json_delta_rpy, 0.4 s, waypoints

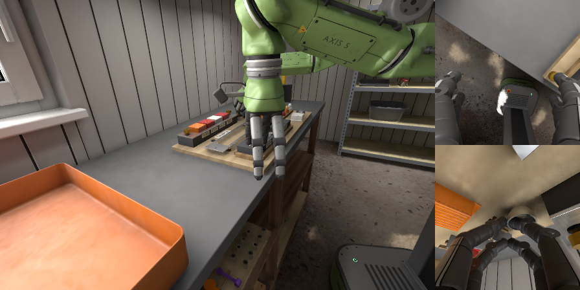R 677 -371 899, 24 -47 -85, 90 44 0, 0, tips 18 -7 147, 18 8 147, -18 6 147, -18 -6 147. L 599 217 968, 0 0 -100, 14 -99 0, 126, tips 18 74 147, 18 -74 147, -18 -74 147, -18 74 147. Base. Camera 614 591 1152, 18 -90 -40, -98 -17 -6

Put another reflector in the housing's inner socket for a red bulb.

{"right": {"position": {"x": -0.7, "y": -0.8, "z": 4.3}, "thumb": {"thumb_x": 0.0, "thumb_y": 13.0, "thumb_z": -7.0}, "index": {"index_x": 0.0, "index_y": -18.9, "index_z": -9.7}, "middle": {"middle_x": 0.0, "middle_y": -20.0, "middle_z": -11.0}, "ring": {"ring_x": 0.0, "ring_y": 20.0, "ring_z": -11.0}}, "left": {"position": {"x": 0.0, "y": -0.1, "z": 0.0}}}
